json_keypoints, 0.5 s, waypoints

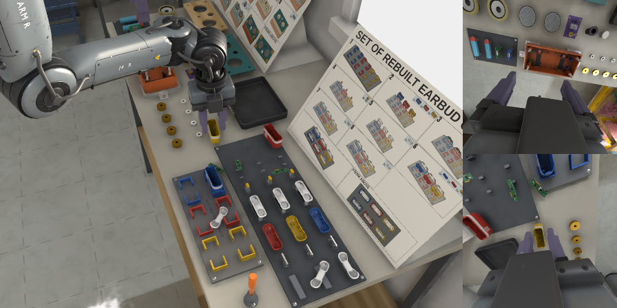R 310 -93 826, 0 -1 -100, -99 13 0, 32. L 240 271 946, 0 0 -100, 0 -100 0, 94. Base. Camera 87 -785 1552, 24 61 -75, 93 -36 0
{"right": {"points": [310.0, -92.1, 946.5, 336.1, -96.4, 826.5, 284.1, -89.7, 826.4]}, "left": {"points": [240.1, 270.8, 1065.5, 240.2, 213.9, 945.5, 240.2, 327.9, 945.6]}, "base": [0.0, 0.0, 0.000]}

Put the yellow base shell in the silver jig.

{"right": {"points": [318.7, -69.9, 936.5, 344.8, -74.0, 816.5, 292.9, -67.3, 816.4]}, "left": {"points": [239.9, 270.1, 1065.9, 239.9, 213.0, 945.9, 240.0, 327.0, 945.9]}, "base": [-0.3, 0.1, 0.000]}
